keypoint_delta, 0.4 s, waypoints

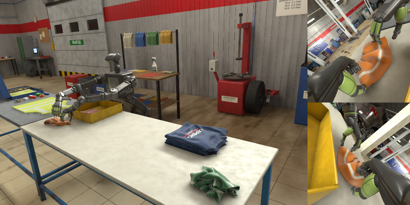R -943 677 2012, -9 92 -37, 24 -34 -91, 44, tips 15 17 125, 21 77 125, 4 77 125, -12 77 121, -28 79 109. L -817 683 1886, -24 97 -8, 91 25 32, 44, tips 15 -17 125, 21 -76 125, 4 -76 125, -12 -78 122, -27 -79 109. Base. Camera 729, -2 29 96, 100 6 0

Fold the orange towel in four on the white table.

R500503500498501504500498496t500500500i500501500m500500500r500500500l500500500 L500503500504502502495500499t500500500i500500500m500500500r500500500l500500500 B500500500
